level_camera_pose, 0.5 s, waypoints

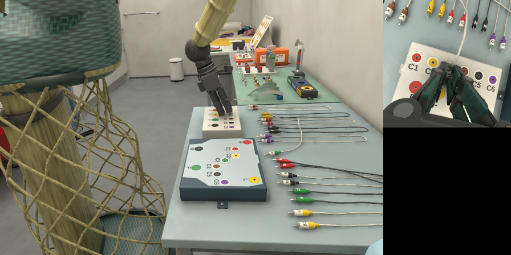R 95 356 883, 36 93 -4, -9 -1 -100, 11. Base. Camera 424, -3 43 90, 100 7 0
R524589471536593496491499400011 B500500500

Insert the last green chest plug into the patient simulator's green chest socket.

R524587471534594497492500400026
